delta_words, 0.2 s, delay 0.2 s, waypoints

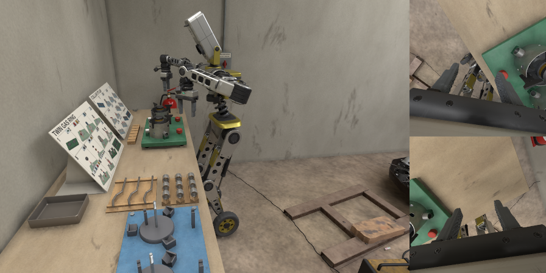R -279 366 1738, 0 100 0, 18 0 98, 62. L -87 366 1149, 0 100 0, -82 0 58, 71. Base. Camera 571, 0 40 92, 100 -1 0

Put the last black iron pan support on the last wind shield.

done
